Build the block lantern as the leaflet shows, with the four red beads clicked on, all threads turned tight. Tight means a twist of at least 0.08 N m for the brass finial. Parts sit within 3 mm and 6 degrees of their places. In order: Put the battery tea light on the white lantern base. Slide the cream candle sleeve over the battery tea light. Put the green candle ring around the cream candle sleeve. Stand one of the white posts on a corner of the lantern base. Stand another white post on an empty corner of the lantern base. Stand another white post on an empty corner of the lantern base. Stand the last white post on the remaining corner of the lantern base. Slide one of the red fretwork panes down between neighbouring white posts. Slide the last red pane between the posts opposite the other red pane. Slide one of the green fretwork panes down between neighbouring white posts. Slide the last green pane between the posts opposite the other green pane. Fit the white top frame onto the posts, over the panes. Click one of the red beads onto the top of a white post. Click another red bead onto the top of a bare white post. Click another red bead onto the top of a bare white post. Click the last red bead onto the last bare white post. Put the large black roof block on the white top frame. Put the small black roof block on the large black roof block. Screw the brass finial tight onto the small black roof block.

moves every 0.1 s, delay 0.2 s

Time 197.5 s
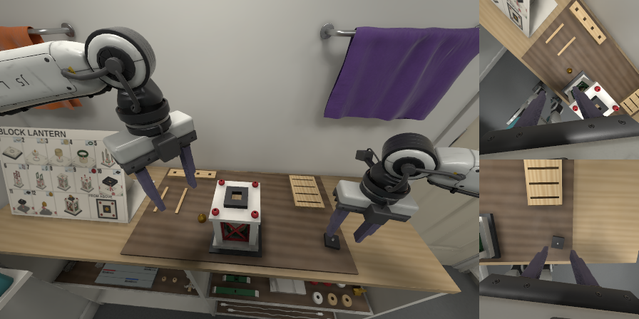C540 R567613301500600499597500475056e626539255 L461577307500600500571500571070e390523285 E504540

R500501500 L441495488499532501500e466511454
L445494489499531501500
L453495491499526501500
L465497493499519501500
L479498496499511501500
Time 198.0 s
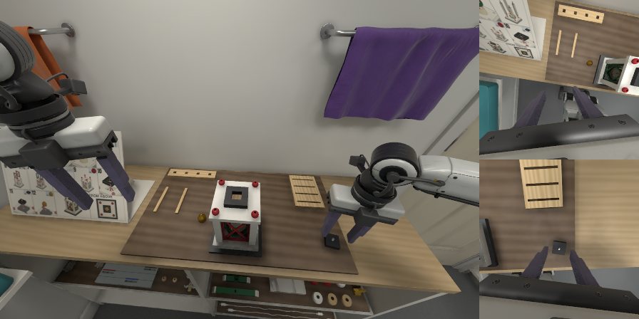C540 R567618303500600500596500473056e625541256 L429574301501600501599499517070e369530261 E504540

L492499499500504501500
hold
hold
R500510501
R500520501
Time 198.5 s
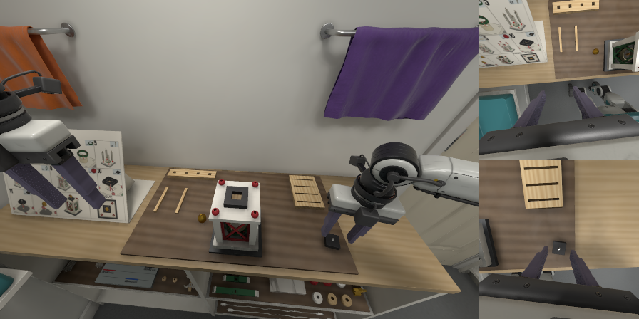C540 R567618303500600500596500473056e625541256 L418573299500600500600500498070e365532253 E504540

R500523500
R500519500
R500511500
hold
hold
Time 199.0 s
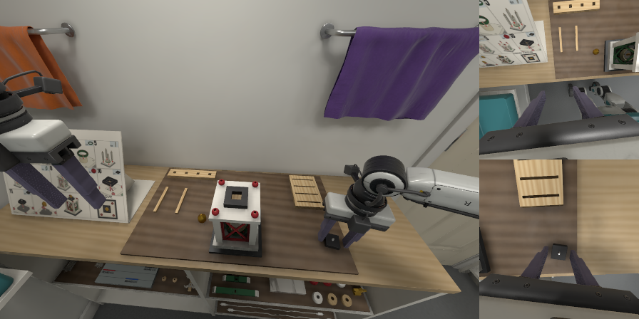C540 R567626303500600500596500473056e624544257 L418573299500600500600500498070e365532253 E504540

R500500499500500500472
hold
hold
hold
hold
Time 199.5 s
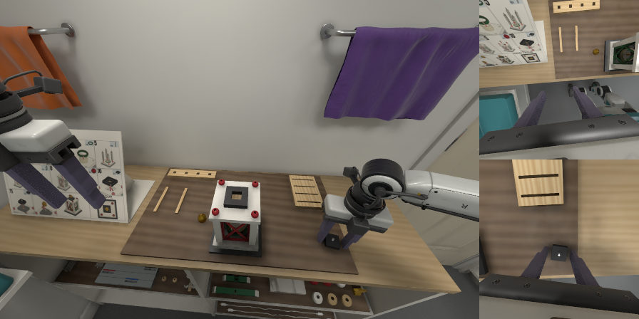C540 R567627303500600500596500473055e624544257 L418573299500600500600500498070e365532253 E504540

hold
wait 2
R499489501
R496478501
R484471503500498500500
R470468504500497500500
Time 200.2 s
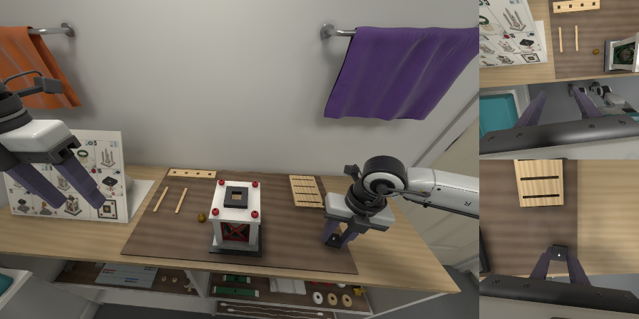C540 R566624303500600500596500473037e624544257 L418573299500600500600500498070e365532253 E504540

R460466506500497500500
R455465507499496500500e472483533
R453464507499496500500e467481534
R453464507500496500500e464480531
R453465507501496500500
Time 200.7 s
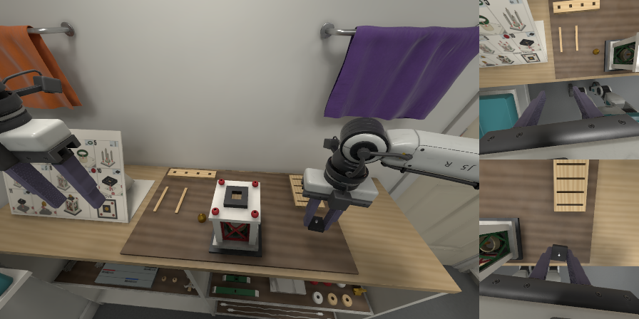C540 R547605306500600500598500478037e615537269 L418573299500600500600500498070e365532253 E504540

R453465506500496501500
R453464507500496501500
R453465507500496500500
R452468507500496500500
R452473507501496501500
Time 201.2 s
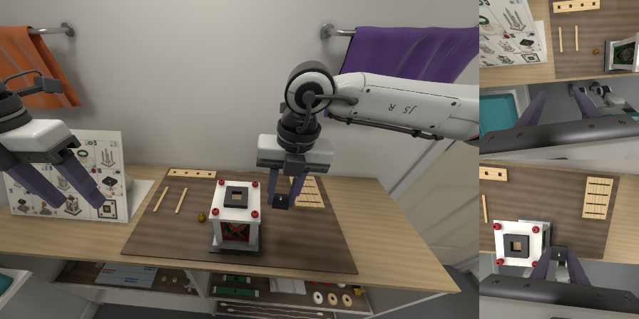C540 R521586310500600500599500486037e594526284 L418573299500600500600500498070e365532253 E504540

R457485506501497501500
R464499505500498501500
R478511504
R492517502501499500500
R499512501
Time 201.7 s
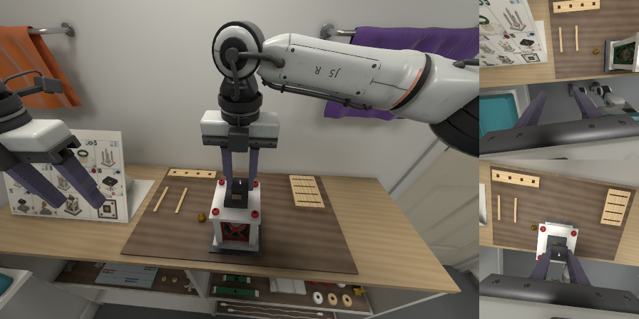C540 R498577313500600499600500492037e570520291 L419573299500600500600500498070e366532253 E504540

hold
hold
hold
R500502501
R500504501
R500506501
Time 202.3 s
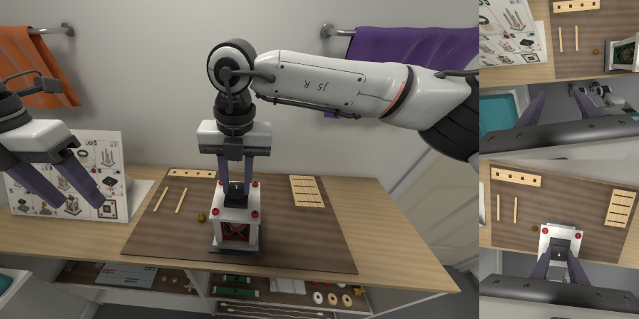C540 R497581314500600500600500492037e568523292 L418573299500600500600500498070e365532253 E504540

R500506500
R500506500500501500500
R500506500
R500504500
hold
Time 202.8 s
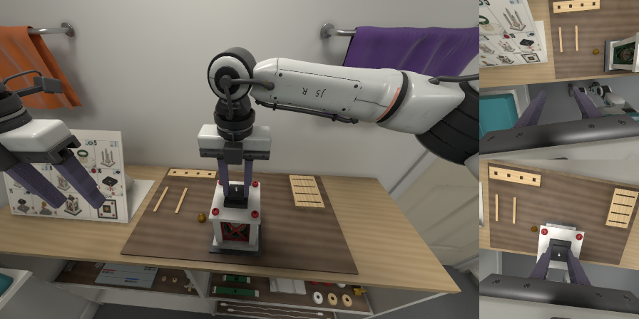C540 R497584314500600500600500492037e568524292 L418573299500600500600500498070e365532253 E504540

hold
R500501500500500500513
hold
hold
hold
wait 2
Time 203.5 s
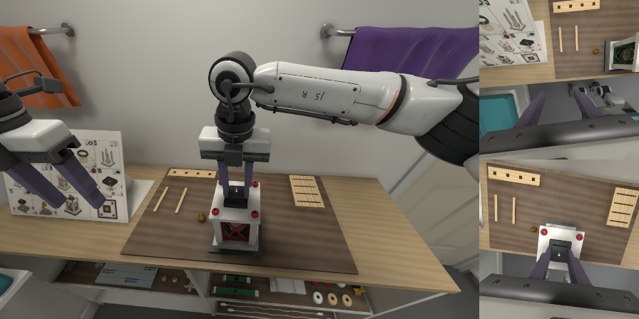C540 R497585314500600500600500491049e569525292 L418573299500600500600500498070e365532253 E504540

R501493500 L504504502500496500500
R502482499 L512511506500488500500
R510478496 L522520511500478500500
R524484492 L532528516500468500500
R539491487e539494490 L538533519500462500476e516498532
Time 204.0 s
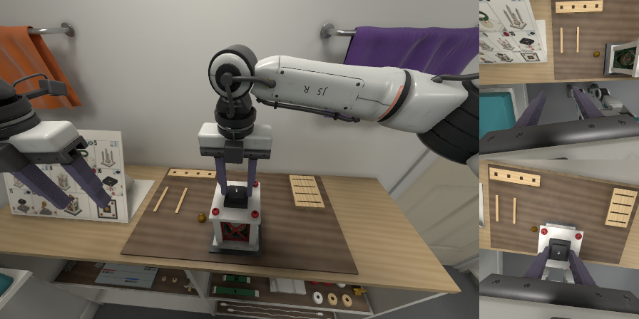C540 R498582314500600500600500491050e569523292 L421575301500600500600500507070e366532255 E504540

R551495483e550498485 L540535520500459500500
R556496480e554501480 L540535520501458500500
R557497478e554504475 L541536519501459499500
R558497479e552505470 L541536520501459499500
R558497479e550506465 L540535521501458500500
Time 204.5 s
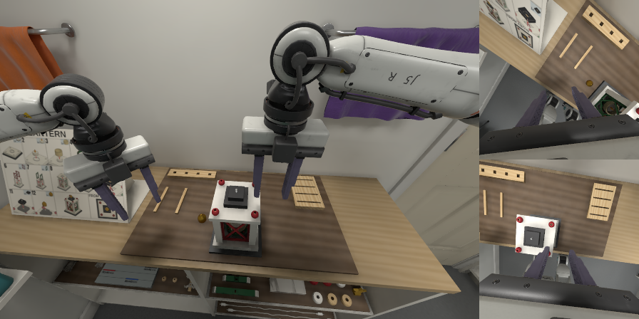C540 R519577306500600501600500491050e591521285 L441593310499600499572501570054e376533273 E504540

R558497479e547507461 L539534520501460500500
R558497479e544508456 L536531518501463499500
R557497479 L529525515502470499500
R554497481499499499500 L520519510501478500500
R545497484 L512511507501487500500
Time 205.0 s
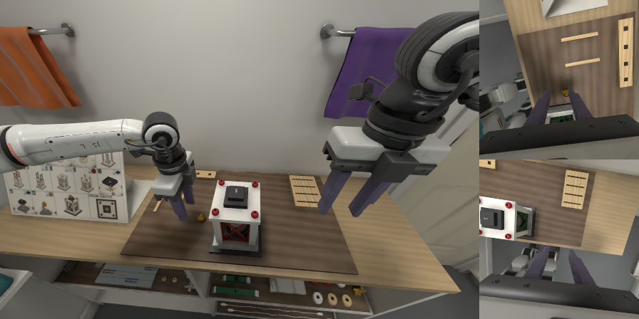C540 R551575294499600501600501491050e618524264 L462612320499600499504501600046e394538291 E504540

R533498488 L505504503501495499500
R520499493
R508499497
hold
hold
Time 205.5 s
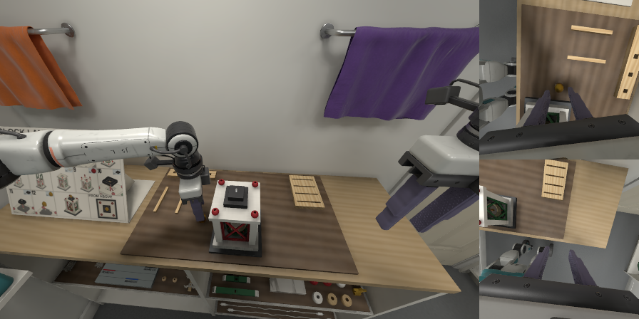C540 R572573287500600500600500492050e630530244 L468618323500600500482500598046e400541294 E504540

hold
L499511500
L499523500
L500526500
L500522500
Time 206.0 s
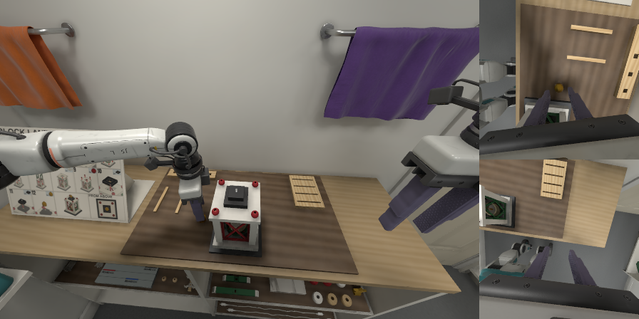C540 R573573287500600500600500492050e630529244 L468619324500600500482500598046e400542294 E504540

L500513500
L500504500
hold
L500500500500500500460
L500500500500500500460
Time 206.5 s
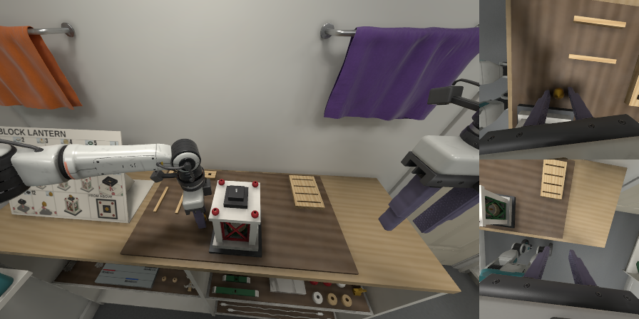C540 R573573287500600500600500492050e630529244 L468629323500600500482500598046e401546294 E504540

L500500500500500500460
L500500500500500500460
hold
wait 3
L500489500500499500500
L500476499500497500500
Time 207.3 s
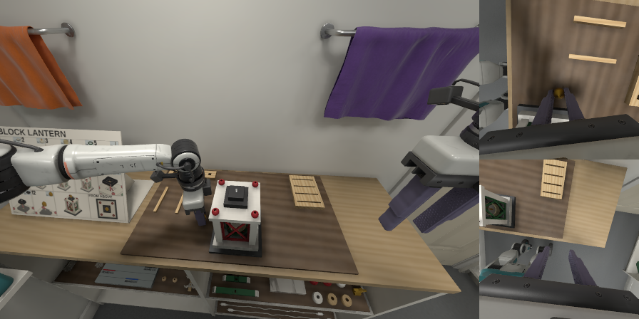C540 R573573287500600500600500492050e630529244 L468629323500600500482500598027e401546294 E504540

L502463495500488500500
L504455491500478500500
L506448488500471500500e501473500
L507444486499466501500
L507442486499464501500
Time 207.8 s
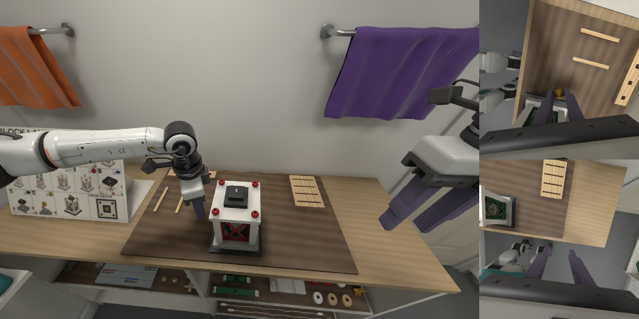C540 R573573287500600500600500492050e630529244 L469614321501600501464500593027e399540294 E504540

R500500500 L508443486499464500500
L512445487499462500500
L520450490500460500500
L535464496500459500500
L546480501500461500500
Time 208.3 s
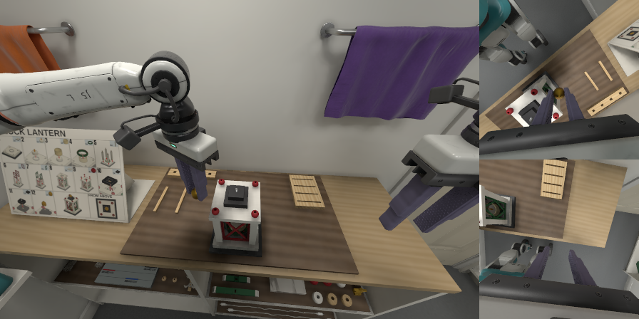C540 R573573287500600500600500492050e630529244 L474582314500600500413500550027e402524294 E504540

L545495504500468500500
L538504505500475500500
L523512504500485499500
L509518502501494499500e505503503
L502513501
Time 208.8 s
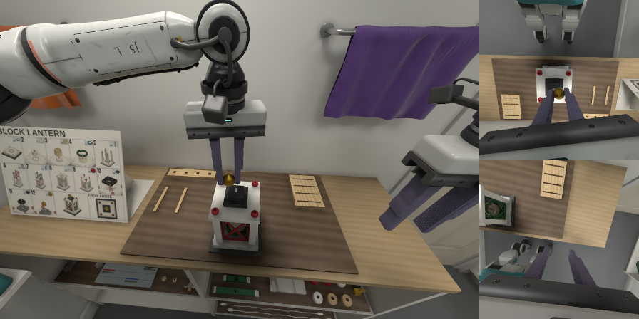C540 R573573286500600500600500492050e630529244 L495572314499600499401499487027e423515298 E504540

hold
hold
hold
L499502500
L499504500
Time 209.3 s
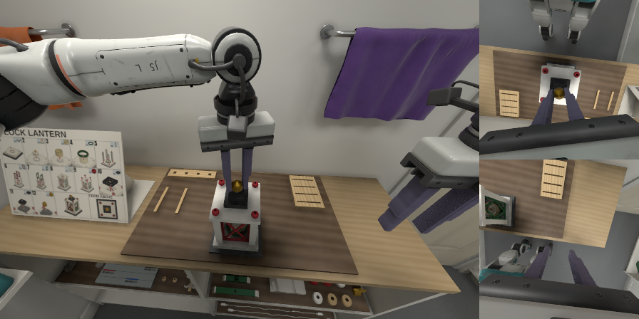C540 R573574286500600500600500492050e630530244 L498578314500600500402500482027e424516299 E504540

L499505500
L500505500
L500505500
L500504500
hold
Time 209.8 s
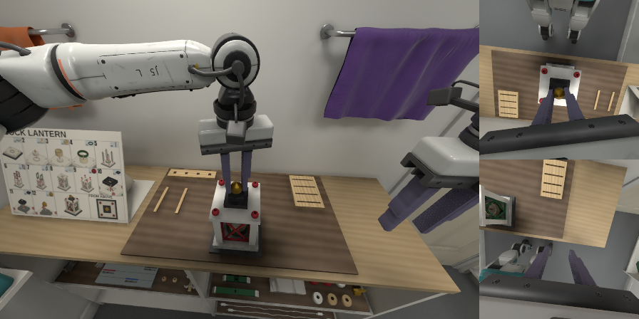C540 R573574286500600500600500492050e630530244 L497580314500600500402500482027e424517300 E504540

hold
L500502500500512500500
L500502500500526500500
L500502500499541500500
L500502500499552500500
